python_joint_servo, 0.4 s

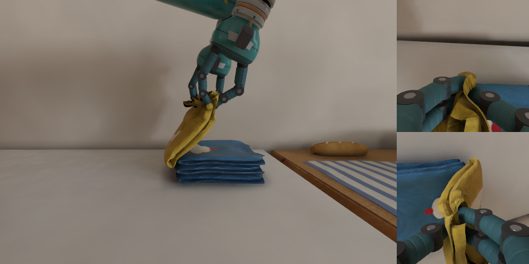R joints 125 63 -82 106 99 -59 -20, 539 -24 991, 27 41 -87, -10 91 39, 2, tips 0 -18 145, 12 2 146, -12 1 146. L joints 129 19 -84 48 -107 94 -32, 676 -4 991, 43 33 -84, 12 -94 -31, 0, tips 0 12 144, 12 -2 146, -12 -5 145. Torso joints 395. Base. Head 0 10. Camera 190 0 977, 99 0 -17, 0 -100 0
right.servo_j([2.184, 1.091, -1.440, 1.856, 1.732, -1.038, -0.346])
right.gripper.move(0.002)
right.move_thumb(0.000, -0.018, 0.145)
right.move_index(0.012, 0.002, 0.146)
right.move_middle(-0.012, 0.001, 0.146)
left.servo_j([2.256, 0.323, -1.466, 0.838, -1.867, 1.640, -0.561])
left.gripper.move(0.000)
left.move_thumb(0.000, 0.012, 0.144)
left.move_index(0.012, -0.002, 0.146)
left.move_middle(-0.012, -0.005, 0.145)
torso.move(0.395)
base.move(0.000, 0.000, 0.000)
head.move(0.000, 0.171)

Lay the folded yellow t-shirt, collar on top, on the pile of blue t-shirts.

right.servo_j([2.151, 1.135, -1.435, 1.888, 1.715, -0.996, -0.349])
right.gripper.move(0.000)
right.move_thumb(0.000, -0.002, 0.138)
right.move_index(0.012, -0.009, 0.140)
right.move_middle(-0.012, -0.011, 0.140)
left.servo_j([2.255, 0.280, -1.479, 0.797, -1.883, 1.627, -0.566])
left.move_thumb(0.000, -0.002, 0.137)
left.move_index(0.012, 0.008, 0.141)
left.move_middle(-0.012, 0.004, 0.140)
head.move(0.000, 0.172)
